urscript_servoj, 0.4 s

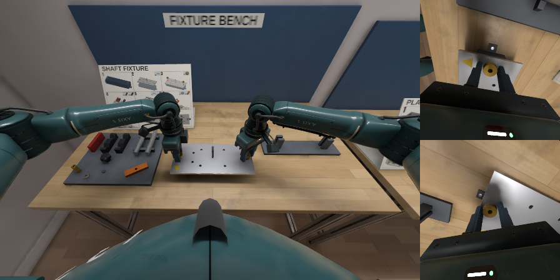R joints 78 37 -88 102 -101 87 -151, 450 -139 59, 1 0 -100, -59 81 0, 33. L joints 80 34 -89 100 -99 86 156, 454 118 61, 0 0 -100, 100 -1 0, 34. Torso joints 427. Base. Head 0 46. Camera 110 0 493, 70 0 -72, 0 -100 0
servoj([1.3608, 0.6526, -1.5278, 1.7804, -1.7579, 1.5185, -2.6381]) # right
rq_move(179) # right
servoj([1.3941, 0.5877, -1.5615, 1.7386, -1.7335, 1.5053, 2.7155]) # left
rq_move(176) # left
set_torso([0.427])
set_base([0.000, 0.000, 0.0000])
set_head([0.0002, 0.7984])

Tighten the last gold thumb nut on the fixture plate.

servoj([1.3523, 0.6477, -1.5237, 1.7772, -1.7674, 1.5222, -2.3374]) # right
rq_move(255) # right
servoj([1.4063, 0.5872, -1.5840, 1.7366, -1.7273, 1.4879, 2.4156]) # left
rq_move(255) # left
set_torso([0.429])
set_head([0.0018, 0.7968])
